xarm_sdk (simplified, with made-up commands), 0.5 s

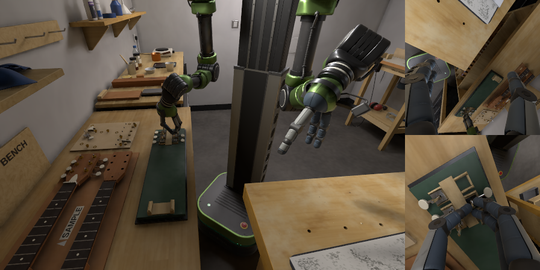R 332 -213 59, -12 7 -99, -31 94 10, 0, tips 0 -9 145, 12 10 147, -12 5 145. L 441 324 273, 27 -9 -96, 91 -31 29, 126, tips 0 75 145, 12 -74 147, -12 -74 147. Base. Camera 880 360 557, -67 -49 -56, -58 81 -2
right.set_servo_cartesian([331.7, -213.5, 59.0, 174.0, -5.2, -161.2])
right.set_gripper_position(0)
right.move_thumb(0.0, -9.0, 145.3)
right.move_index(11.5, 9.7, 147.3)
right.move_middle(-11.5, 4.9, 145.3)
left.set_servo_cartesian([440.8, 323.6, 273.3, 163.2, 0.1, 71.4])
left.set_gripper_position(850)
left.move_thumb(0.0, 75.2, 145.4)
left.move_index(11.5, -74.1, 146.5)
left.move_middle(-11.5, -74.1, 146.5)
base.move(0.0, 0.0, 0.0)

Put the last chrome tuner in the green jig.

right.set_servo_cartesian([331.8, -213.5, 58.9, 174.0, -5.2, -161.2])
right.set_gripper_position(89)
right.move_thumb(0.0, -15.0, 145.3)
right.move_index(11.5, 14.9, 146.3)
right.move_middle(-11.5, 14.3, 146.2)
left.set_servo_cartesian([441.0, 323.4, 273.3, 163.2, 0.1, 71.4])
base.move(0.1, -0.1, 0.0)
